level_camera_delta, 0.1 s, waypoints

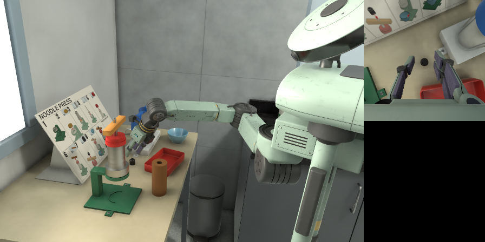R -181 577 1079, -42 86 30, 57 0 82, 46. Base. Camera 644, 2 37 93, 100 -4 0

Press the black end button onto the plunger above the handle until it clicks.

R500517500500499500500 B500500500
